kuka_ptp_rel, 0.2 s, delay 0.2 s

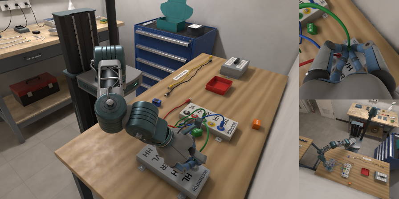R joints 31 11 56 54 -70 49 103, 699 -219 77, 38 50 -78, 23 -87 -44, 7, tips 0 -18 155, 19 0 155, 0 8 157, -8 0 156. Torso joints 584. Base. Camera 817 -604 583, -49 65 -58, 78 62 2

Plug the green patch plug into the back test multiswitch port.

PTP_REL {A1 0.27, A2 -0.21, A3 0.64, A4 -0.20, A5 -0.28, A6 -0.26, A7 0.47}
GRIP(0.0)
